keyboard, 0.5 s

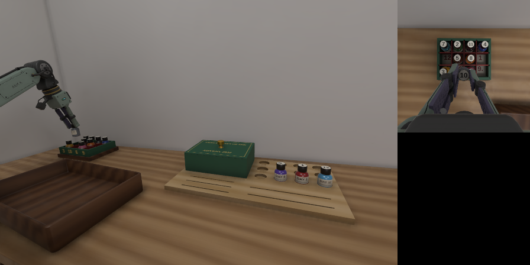R -586 127 878, 15 93 34, 92 -1 -39, 22. Base. Camera 293, -1 23 97, 100 6 0

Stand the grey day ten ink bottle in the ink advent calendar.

> a17 f14 w7 x10
